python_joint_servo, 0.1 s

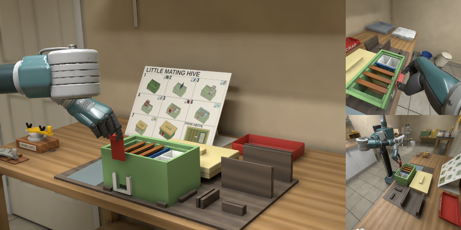R joints 104 70 -113 136 47 -107 163, 445 -317 191, 47 -4 -88, -2 -100 4, 12, tips 15 29 124, 15 67 125, 7 45 63, -10 43 56, -22 42 51. Torso joints 688. Base. Camera -406 -1173 553, 77 59 -25, 60 -80 -4
arm.servo_j([1.807, 1.228, -1.965, 2.375, 0.826, -1.873, 2.837])
arm.gripper.move(0.012)
arm.move_thumb(0.015, 0.029, 0.124)
arm.move_index(0.015, 0.067, 0.125)
arm.move_middle(0.007, 0.045, 0.063)
arm.move_ring(-0.010, 0.043, 0.056)
arm.move_little(-0.022, 0.042, 0.051)
torso.move(0.688)
base.move(0.000, 0.000, 0.000)

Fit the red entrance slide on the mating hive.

arm.servo_j([1.740, 1.220, -1.992, 2.360, 0.763, -1.836, 2.875])
arm.gripper.move(0.000)
arm.move_thumb(0.016, 0.044, 0.120)
arm.move_index(0.017, 0.052, 0.121)
arm.move_little(-0.021, 0.041, 0.052)
